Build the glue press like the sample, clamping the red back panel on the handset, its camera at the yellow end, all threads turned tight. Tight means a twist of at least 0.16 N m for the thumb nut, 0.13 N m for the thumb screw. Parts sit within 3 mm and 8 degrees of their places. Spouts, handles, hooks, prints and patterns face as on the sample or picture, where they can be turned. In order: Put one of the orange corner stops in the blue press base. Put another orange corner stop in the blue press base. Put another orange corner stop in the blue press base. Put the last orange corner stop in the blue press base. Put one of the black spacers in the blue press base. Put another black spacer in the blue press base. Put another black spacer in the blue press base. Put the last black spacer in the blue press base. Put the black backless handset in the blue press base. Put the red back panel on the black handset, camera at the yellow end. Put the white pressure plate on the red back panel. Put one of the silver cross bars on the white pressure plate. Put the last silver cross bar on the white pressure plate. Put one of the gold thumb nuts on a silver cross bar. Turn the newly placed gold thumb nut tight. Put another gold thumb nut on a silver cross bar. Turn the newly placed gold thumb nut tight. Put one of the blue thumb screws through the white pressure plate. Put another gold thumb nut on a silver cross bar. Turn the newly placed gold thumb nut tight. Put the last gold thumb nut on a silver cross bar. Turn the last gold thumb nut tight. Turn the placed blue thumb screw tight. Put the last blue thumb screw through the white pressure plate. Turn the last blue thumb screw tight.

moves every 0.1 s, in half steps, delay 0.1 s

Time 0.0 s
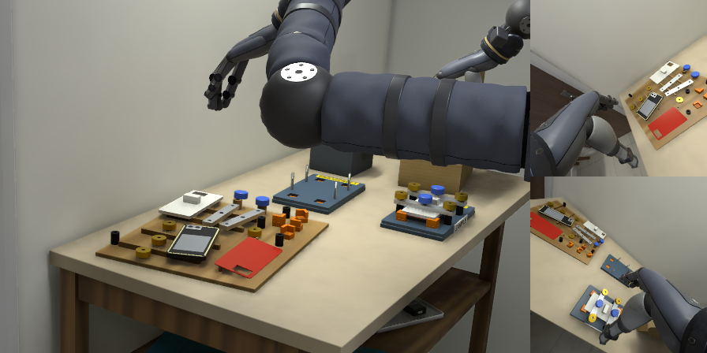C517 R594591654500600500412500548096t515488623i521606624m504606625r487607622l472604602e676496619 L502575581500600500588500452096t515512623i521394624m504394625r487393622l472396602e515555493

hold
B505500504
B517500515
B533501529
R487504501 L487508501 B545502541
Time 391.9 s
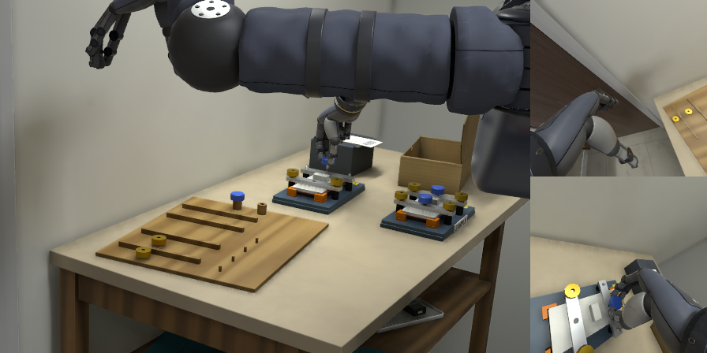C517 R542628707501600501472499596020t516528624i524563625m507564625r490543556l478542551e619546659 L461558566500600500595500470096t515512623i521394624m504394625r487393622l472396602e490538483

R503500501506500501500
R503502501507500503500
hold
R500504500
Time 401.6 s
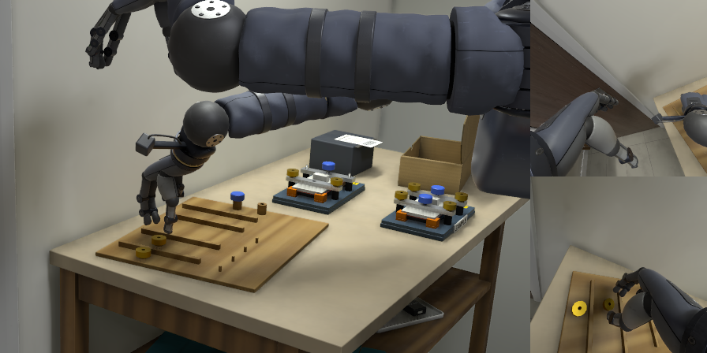C517 R464636612500600500437500578036t515521625i524572625m506572625r490540566l479539560e551573628 L461558566500600500595500470096t515512623i521394624m504394625r487393622l472396602e490539483

R500522500
R502520499
R500518500
R500514500
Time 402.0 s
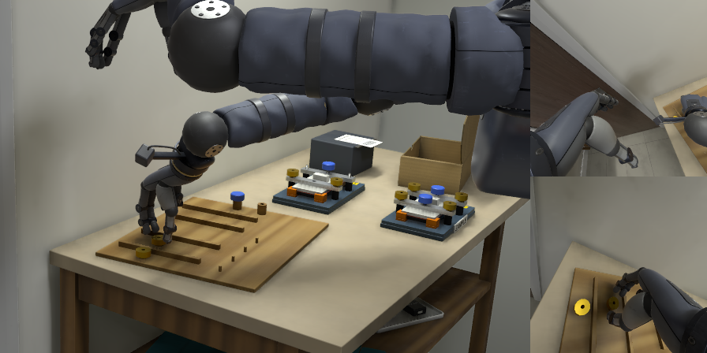C517 R463640612500600500437500577036t515521625i524572625m506572625r490540566l479539560e551575626 L461558566500600500595500470096t515512623i521394624m504394625r487393622l472396602e490538483

R500508500
R500504500498500501500
hold
hold
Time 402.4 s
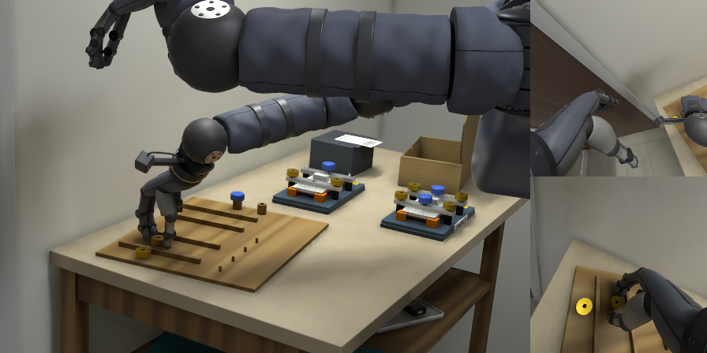C517 R463642612500600500437500577036t515521625i524572625m506572625r490540566l479539560e552575626 L461558566500600500595500470096t515512623i521394624m504394625r487393622l472396602e490538483

hold
Rt500506500i500495500m500495500
hold
Rt500506500i500495500m500495500
Rt500505500i499495500m500495500
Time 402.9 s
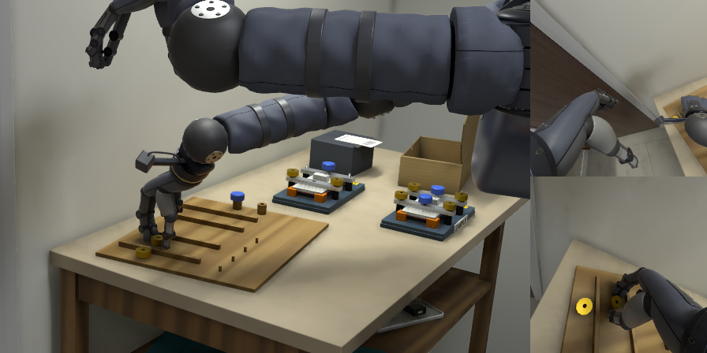C517 R463642612500600500437500577027t515526625i524567625m506568625r490540566l479539560e552575626 L461558566500600500595500470096t515512623i521394624m504394625r487393622l472396602e490538483

Rt500505500i500495500m500495500
Rt500505500i500495500m500495500
Rt500501500i500499500m501500500
Rt500506498i499498499m500498499r500500499l500500499
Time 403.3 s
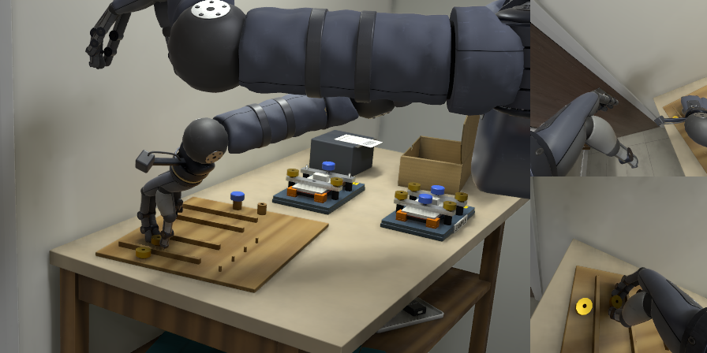C517 R463642612500600500437500577020t515529625i524564626m506564626r490540566l479539560e552575626 L461558566500600500595500470096t515512623i521394624m504394625r487393622l472396602e490538483

R500500500t501510497i499496498m500496498r500500497l500500497
Rt501513496i499494498m500495498
Rt501511497m500495498r500500497l501500497
Rt501511497i499493499m500494498r500500497l501501498
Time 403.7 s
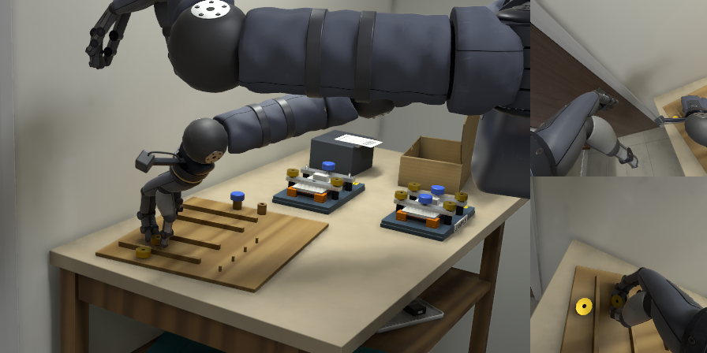C517 R463642612500600500437500577018t515530624i524564625m507564625r490540563l479539557e552575626 L461559566500600500595500470096t515512623i521394624m504394625r487393622l472396602e490539483

Ri499493498l501501498
Rr500500497l500500498
hold
R502482503500502500500r500501497l500500498
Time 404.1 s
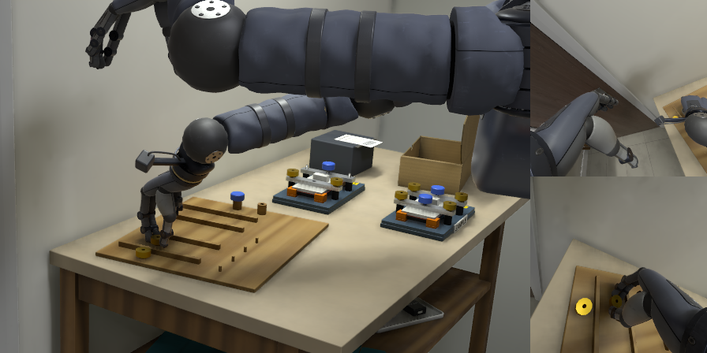C517 R463642612500600500437500577018t515530624i524563625m507563625r490540560l479540554e552575626 L461558566500600500595500470096t515512623i521394624m504394625r487393622l472396602e490538483

R505454508500504500500
R516436525500508500500e510470534
R536438551500512500500r500501498l500501498e527468549
R550452573500516500500e544474557
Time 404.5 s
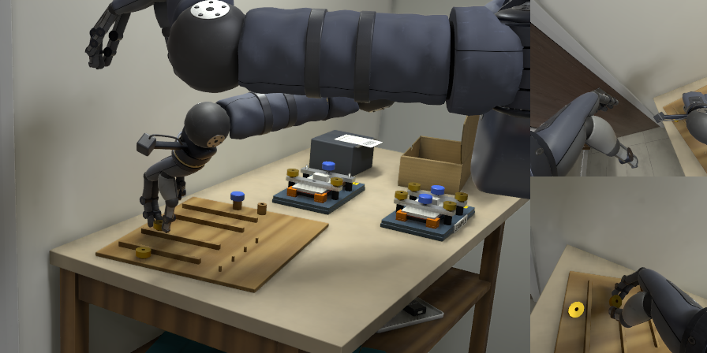C517 R466632616500600500440500580018t515530624i524563625m507563625r490541558l479540553e555570633 L460559566500600500595500470096t515512623i521394624m504394625r487393622l472396602e490538483

R557470584499516498500
R560486588499516498500r499501499l500501499
R561496589500516500500
R561498589500516500500
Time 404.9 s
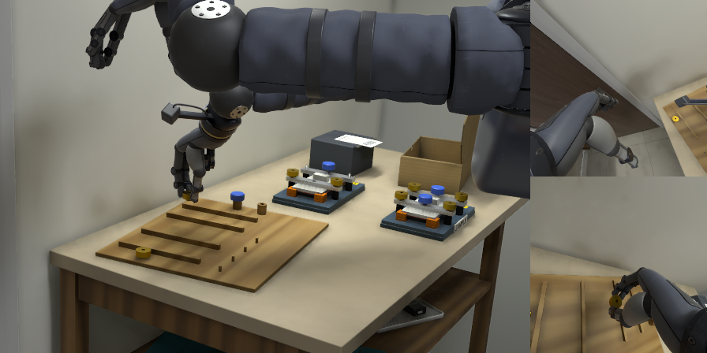C517 R478626634500600499450500587018t515530624i524563625m507563625r490542556l478542551e568567644 L461559567500600500595500470096t515512623i521394624m504394625r487393622l472396602e490539483

R561498589501516497500e558480538
R559498590502516499500e555480533
R559500590500518500500e557482529
R561500589500516500500e556480528
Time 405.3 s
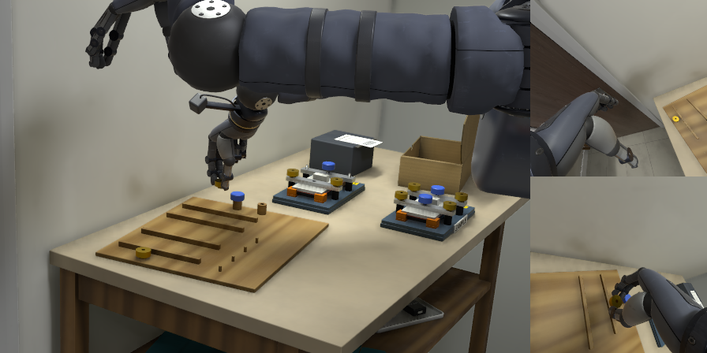C517 R491626654500600500461500592018t515530624i524563625m507563625r489542556l478542551e580563652 L461558566500600500595500470096t515512623i521394624m504394625r487393622l472396602e490538483

R561500589500516500500e554478524
R560500588500516500500
R561498589500516500500
R561500589500516500500
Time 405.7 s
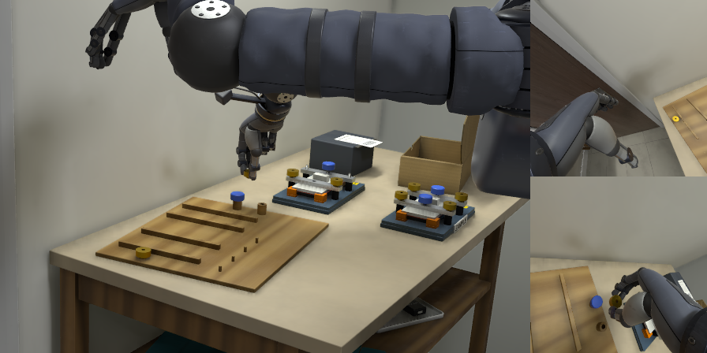C517 R505626674500600500473500596018t515530624i524563625m507563625r489542556l478542551e592559656 L461558566500600500595500470096t515512623i521394624m504394625r487393622l472396602e490538483

R561498589500516500500
R561500589502516499500
R559500590502518499500
R557502587500516500500
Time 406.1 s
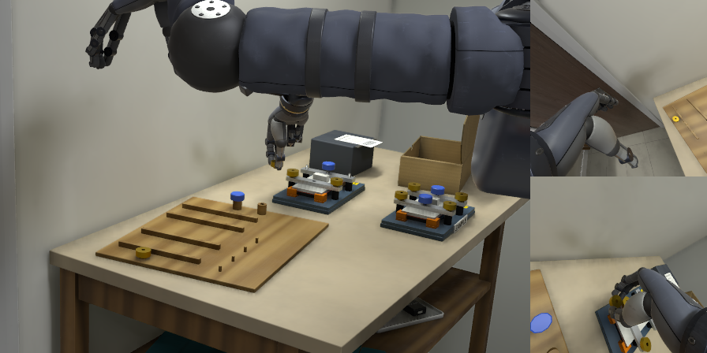C517 R518627693500600500485500599018t515530624i524563625m507563625r489542556l478542551e600556658 L461558566500600500595500470096t515512623i521394624m504394625r487393622l472396602e490539483

R556504583500514500500e518486505
R548506569500512500500
R533508547501510502500
R521510529
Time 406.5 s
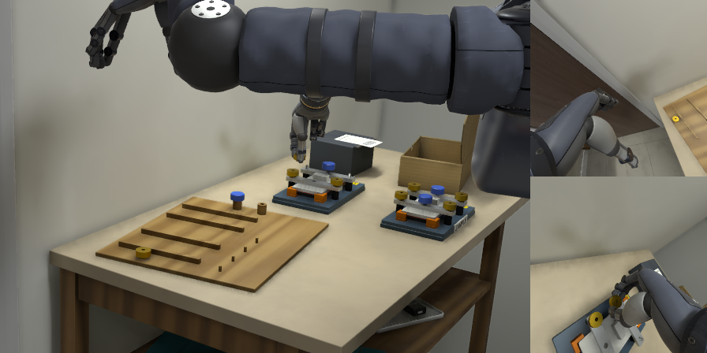C517 R529628710500600499495501600018t515530624i524563625m507563625r489542556l478542551e603554659 L461558567500600500595500470096t515512623i521394624m504394625r487393622l472396602e490538483

R512508518502504499500
R505504508
R502500503
Rt502511497r500501500
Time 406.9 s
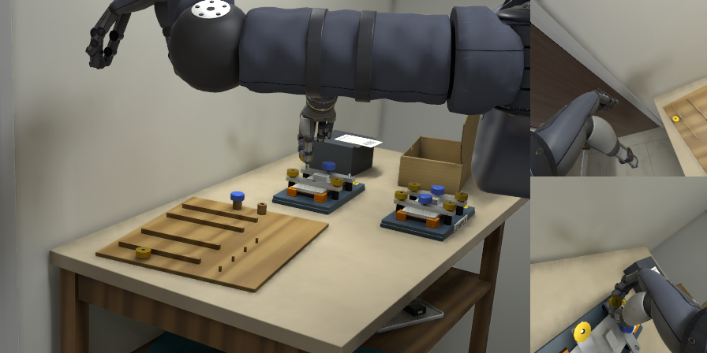C517 R531629713500600500498500600018t515530624i524563625m507563625r489542556l478542551e603555659 L461559566500600500595500470096t515512623i521394624m504394625r487393622l472396602e490538483

hold
hold
hold
hold
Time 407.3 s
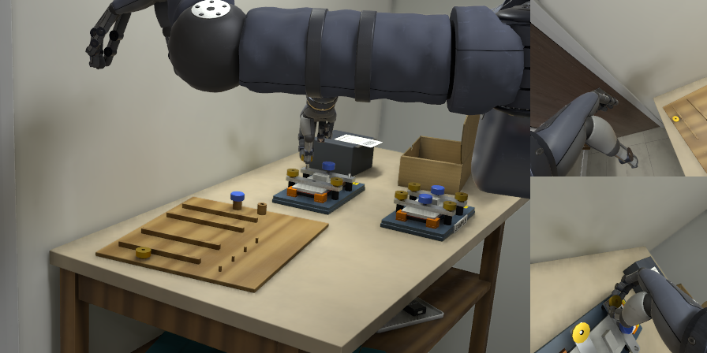C517 R531629714500600500498500600018t516530624i524563625m507563625r490543556l478542551e603555659 L461559566500600500595500470096t515512623i521394624m504394625r487393622l472396602e490538483

hold
R502500496
R503502493
R501504494
R501504497
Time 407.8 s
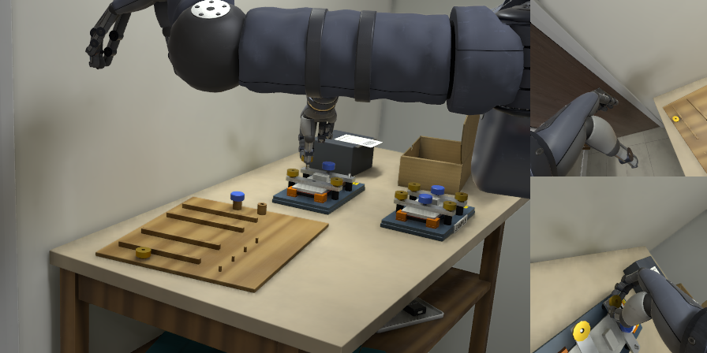C517 R532630713500600500498500600018t516530624i524563625m507563625r490543556l478542551e603555659 L461558566500600500595500470096t515512623i521394624m504394625r487393622l472396602e490538483

R500508500
R500510500
R500510500
R502510499
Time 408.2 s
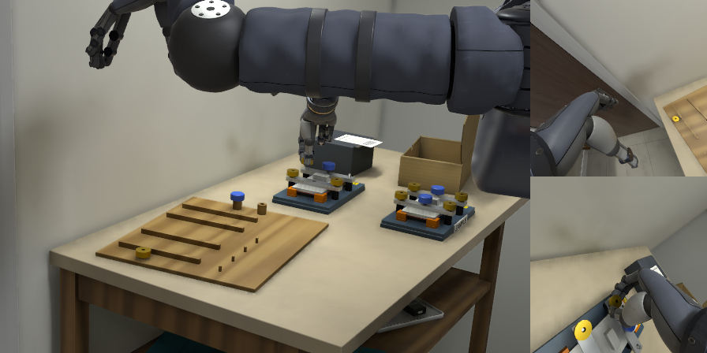C517 R532631713500600500498500600018t516530624i524563625m507563625r490543556l478542551e603556658 L461558566500600500595500470096t515512623i521394624m504394625r487393622l472396602e490538483

hold
R499502498
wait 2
Rt500509498i499495499m499496499
Rt500503500i500498500m500499500
Rt500499500i500501500m500501500
Rt500498500i500502500m501502500
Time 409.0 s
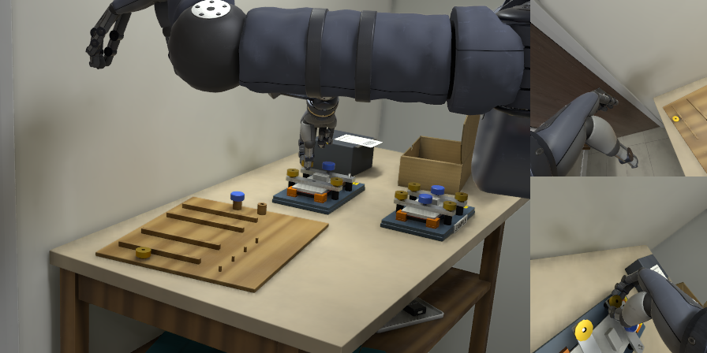C517 R532632713500600500498500600020t516529625i524564626m506564625r490543556l478542551e603556658 L461558566500600500595500470096t515512623i521394624m504394625r487393622l472396602e490538483

Rt500497500i500503500m500503500
Rt500496500i500504500m500504500
Rt500492500i500507500m500509500r500498504l501498504
Rm500507500r500499504l500499503
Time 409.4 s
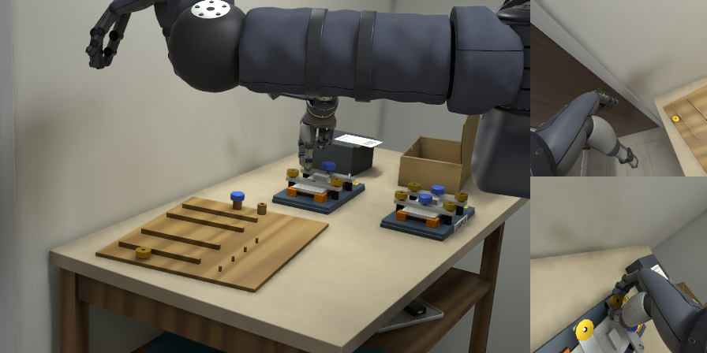C517 R532633713500600500498500600030t516524625i524569626m507569625r490542557l478541551e603556658 L461559566500600500595500470096t515512623i521394624m504394625r487393622l472396602e490538483

Rt499496500r500498507l501498506
Rl500499503
Rr500500503l500500503
Rr500500502l500500502
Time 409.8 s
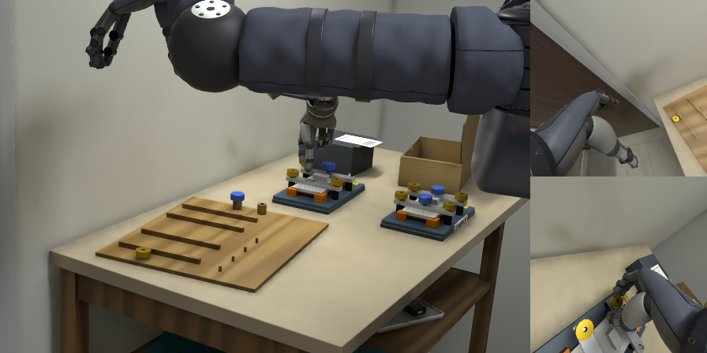C517 R532633713500600500498500600038t515520625i524573626m507574625r490541563l478540557e603556658 L461558566500600500595500470096t515512623i521394624m504394625r487393622l472396602e490538483

R503498501503500501500r500500502
R509494503512500500500
R517492508522500500500r500500502l501500501
R521490510527500501500r500500501l501500501
R518492510524500501500
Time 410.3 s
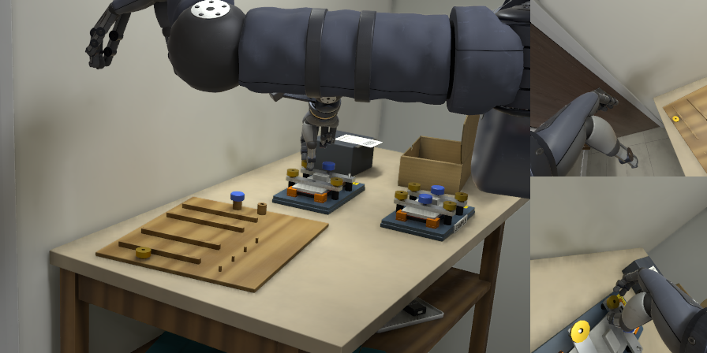C517 R534631715500599511498489599038t515520625i524573626m507574625r490540566l478539559e606555659 L461559566500600500595500470096t515512623i521394624m504394625r487393622l472396602e490538483

R504494509516500502500
R490498511
R487502502
R487500494
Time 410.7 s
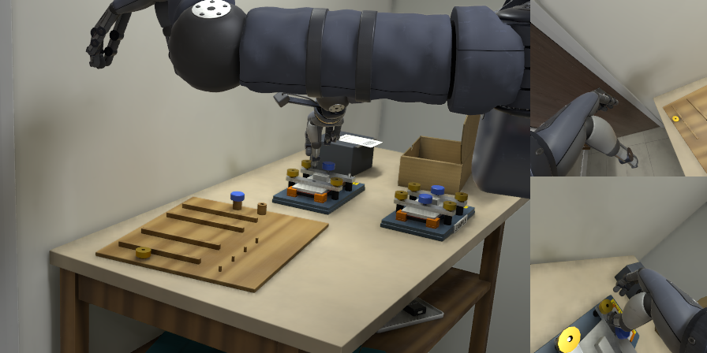C517 R534630717499598520498480598040t513519625i524573626m507574625r490540566l479539559e606556659 L461558566500600500595500470096t515512623i521394624m504394625r487393622l472396602e490538483

R477500494t503502500
R467500500t504502500
R468500516t506503500
R477500534t506506499
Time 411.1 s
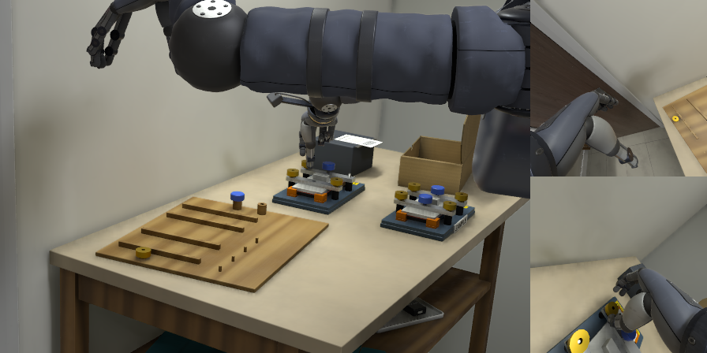C517 R530630716499598520498480598043t513516625i524573626m507574625r490540566l479539559e601558658 L461558566500600500595500470096t515512623i521394624m504394625r487393622l472396602e490538483

R492500546
R507500548t500508499
R536500529t498502500
R557498503502500499500t498499500e545474511
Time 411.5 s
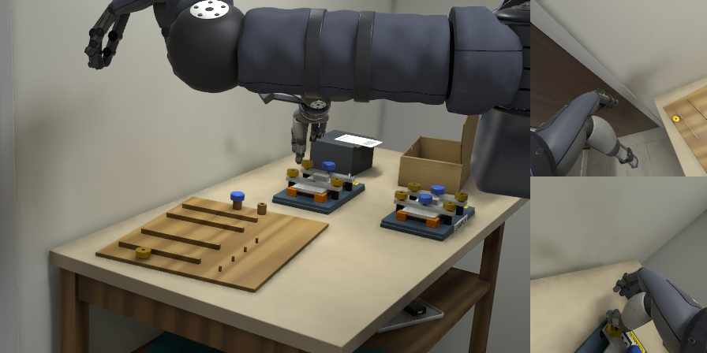C517 R529631725499598520498480598036t518523624i524573626m507574625r490540566l479539559e600559657 L460559567500600500595500470096t515512623i521394624m504394625r487393622l472396602e490538483

R542498473 L502498499
R509498451t499498500 L502498499
R487500454
R476502468
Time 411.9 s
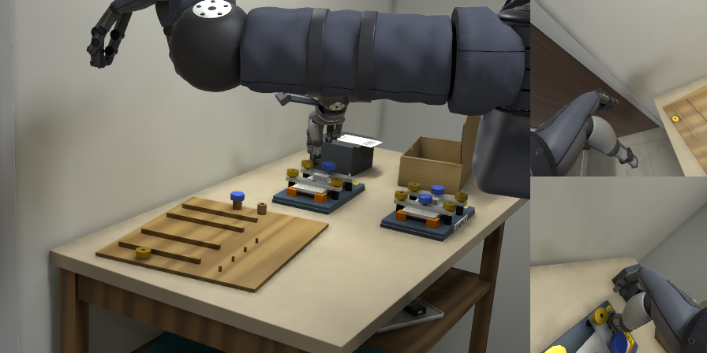C517 R536630719499598521498479598036t514523624i524573626m507574625r490540566l479539559e606555659 L461558567500600500595500470096t515512623i521394624m504394625r487393622l472396602e490538483

R468502480t502497501
R461500495
R465500516t506501501
R477500534t506504500
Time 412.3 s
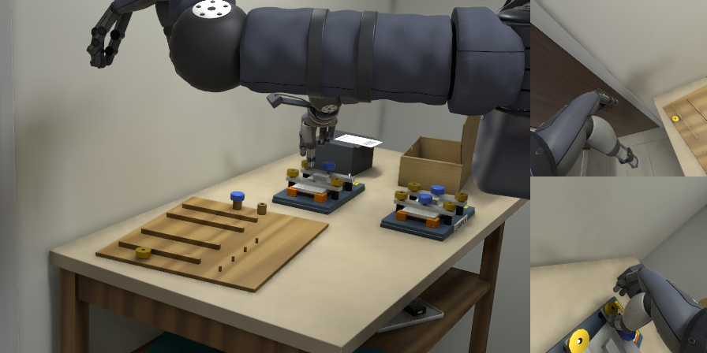C517 R530630716500598521498479598043t512515625i524573626m507574625r490540566l479539559e601558658 L461558566500600500595500470096t515512623i521394624m504394625r487393622l472396602e491539483

R490500547t504506500
R507500548t501508499
R537500531t499504500
R558498505t498501500
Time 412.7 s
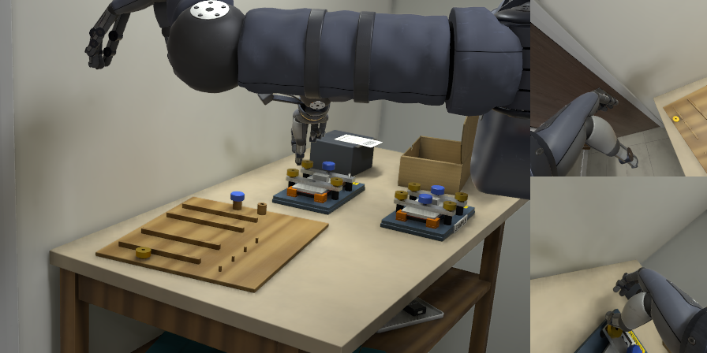C517 R529631725500598520498480598037t518521625i524573626m507574625r490540566l479539559e599558658 L460559567500600500595500470096t515512623i521394624m504394625r487393622l472396602e491539483

R543498474t497499500
R510498453
R484500453
R475502466
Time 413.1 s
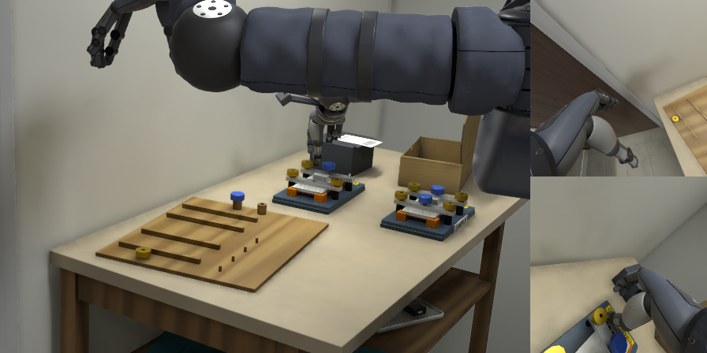C517 R536630719499598521498479598037t514521624i524573626m507574625r490540566l479539559e606556659 L461558567500600500595500470096t515512623i521394624m504394625r487393622l472396602e490539483

R469502482
R463500495t505499500
R468500516t506501500
R475500535t506504500e468504495
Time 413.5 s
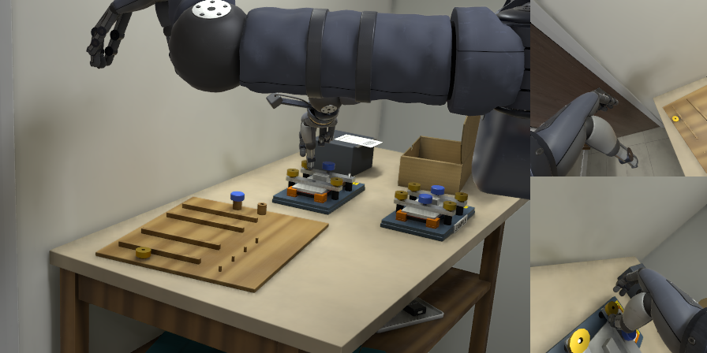C517 R530631716500598521498479598043t512516625i524573626m507574625r490540566l479539559e601559658 L461558566500600500595500470096t515512623i521394624m504394625r487393622l472396602e491539483

R490500547t504507500
R507500551t501508499
R537500531
R557496506t498501500
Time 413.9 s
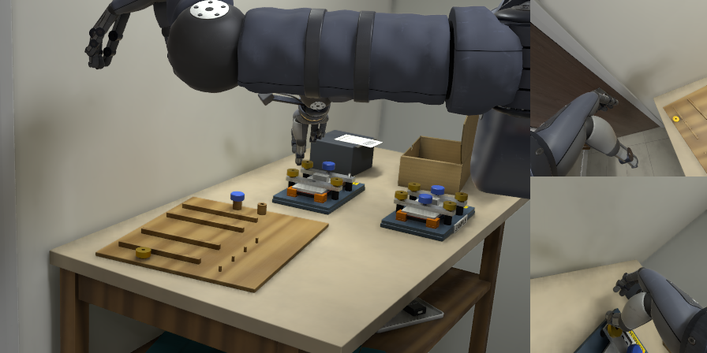C517 R529631725500598520498480598037t518522624i524573626m507574625r490540566l479539559e599558658 L460559567500600500595500470096t515512623i521394624m504394625r487393622l472396602e490538483

R543496474t497498500 L502498499
R510498453
R487502454 L499500498
R475502466 L496502498
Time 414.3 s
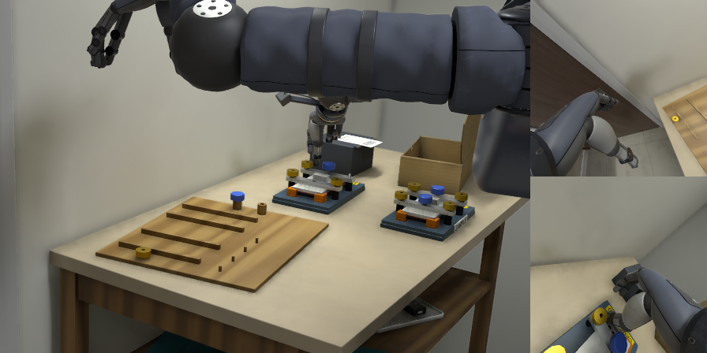C517 R536631719499598521498479598037t514521624i524573626m507574625r490540566l479539559e606556658 L461558567500600500595500470096t515512623i521394624m504394625r487393622l472396602e490538483

R467500483
R462500496t504499501
R468500516t506502501
R477500534
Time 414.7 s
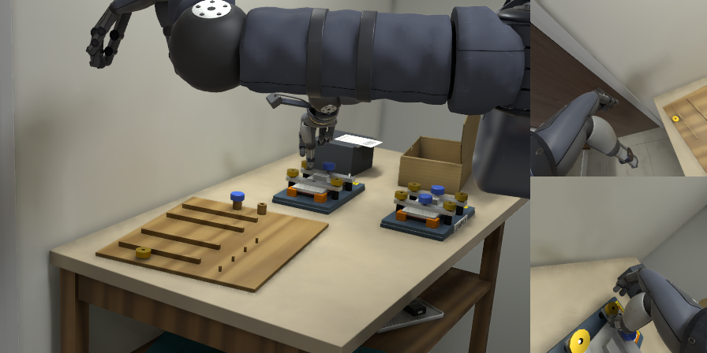C517 R530631716499598521498479598043t513515625i524573626m507574625r490540566l479539559e601558658 L461558566500600500595500470096t515512623i521394624m504394625r487393622l472396602e491538483

R492500546t504507500
R507500548t501508499
R537500531t499505499 L504498502
R558498508t498501500
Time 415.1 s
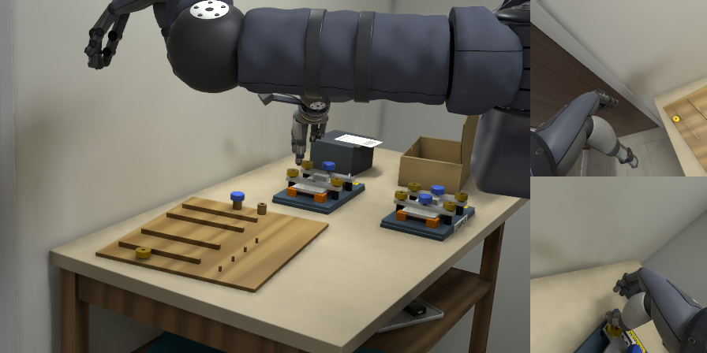C517 R529631725500598520498480598037t518522625i524573626m507574625r490540566l479539559e599559657 L460559567500600500595500470096t515512623i521394624m504394625r487393622l472396602e491538483

R541498475t497498500
R509500451t498498500e520482506 L501500497
R485500452e506492501
R475500466e494500499
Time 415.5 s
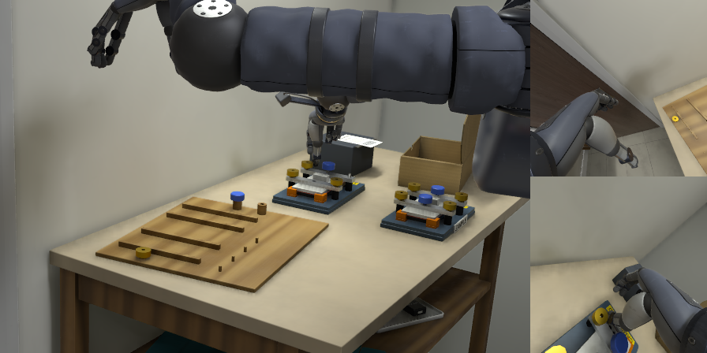C517 R536631719499598521498479598037t514521624i524573626m507574625r490540566l479539559e606556659 L461558567500600500595500470096t515512623i521394624m504394625r487393622l472396602e491539483

R469500482
R463500495t504499501
R471500507t506501500
R483500514498500501500t506504500
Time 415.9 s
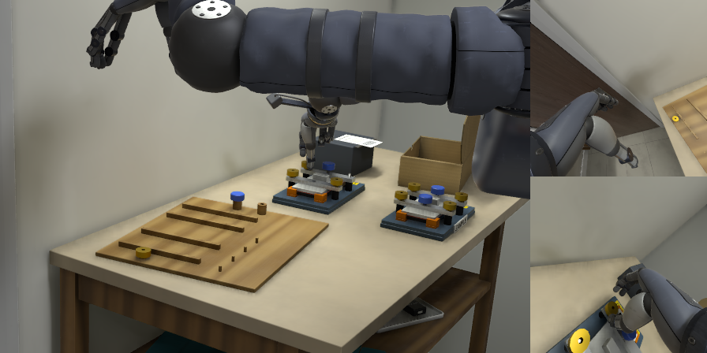C517 R530631716500598521498479598042t512516625i524573626m507574625r490540566l479539559e601557658 L461558566500600500595500470096t515512623i521394624m504394625r487393622l472396602e490539483

R485502510491500501500
R487504499481500500500t502506499
R502504489477500498500t500503500
R521504484478500500500t498501500
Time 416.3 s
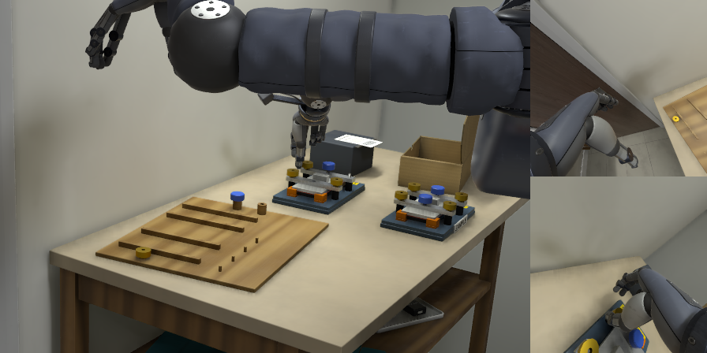C517 R527632716499599511498489599037t518521624i524573626m507574625r490540566l479539559e599558658 L461559567500600500595500470096t515512623i521394624m504394625r487393622l472396602e490539483

R526504485483500499500t498499500
R518504488488500500500t498499500
R507502493
hold
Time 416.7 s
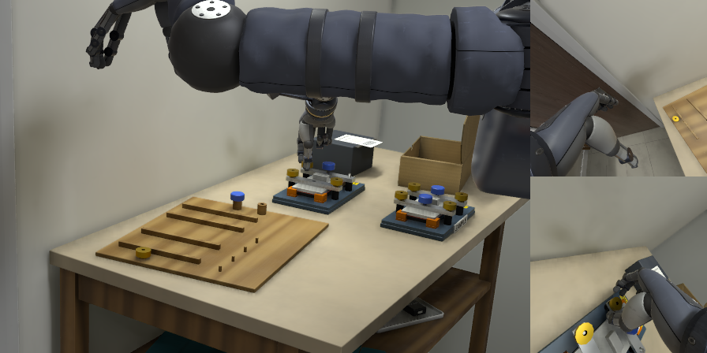C517 R532633713499600500498500600038t516521624i524573626m507574625r490540566l479539559e603556658 L461558566500600500595500470096t515512623i521394624m504394625r487393622l472396602e490539483

hold
hold
hold
R496496501512500500500
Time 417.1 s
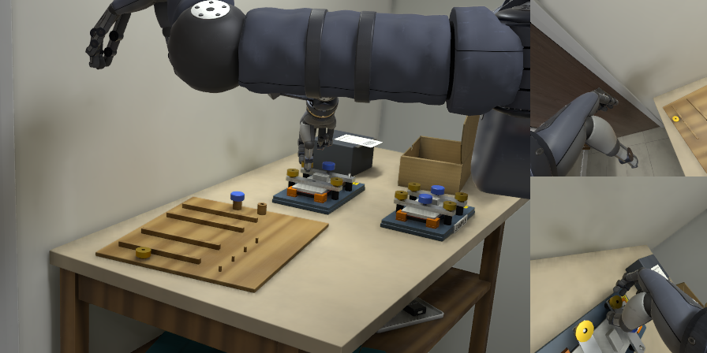C517 R531633713500600500498500600038t515520624i524573626m507574625r490540566l479539559e603556658 L461559566500600500595500470096t515512623i521394624m504394625r487393622l472396602e490539483

R490492499522500500500
R487492499526500500500
R488494500526500500500
R495496508517500501500
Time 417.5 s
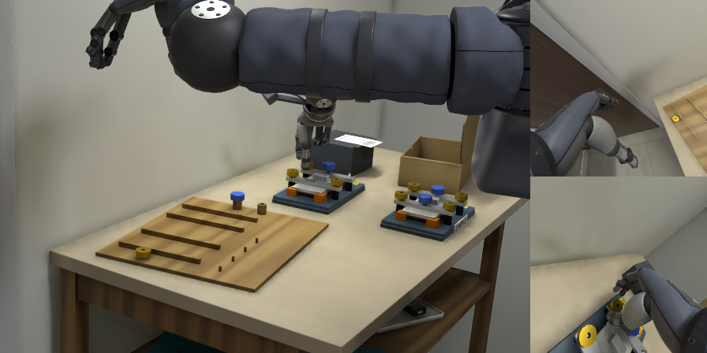C517 R529631714500598518498482598038t515520624i524573626m507574625r490540566l479539559e602558658 L461559566500600500595500470096t515512623i521394624m504394625r487393622l472396602e491539483

R504498517
R497500528
R488500537
R492500546
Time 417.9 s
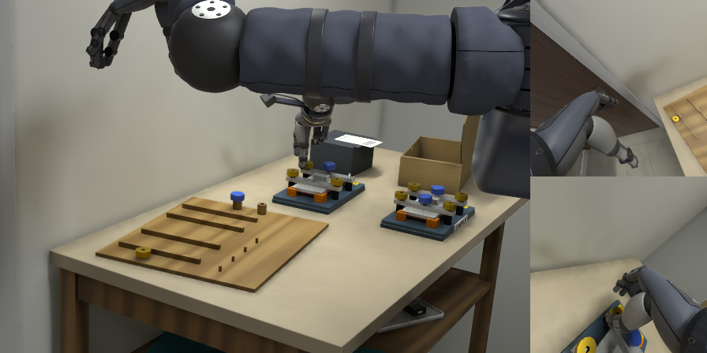C517 R528631719499598520498480598043t516516625i524573626m507574625r490540566l479539559e599559657 L461558566500600500595500470096t515512623i521394624m504394625r487393622l472396602e491539483

R507500548t498506499 L498500501
R540500531t497505499
R559498507t499501500 L503498501
R540498474 L503498498
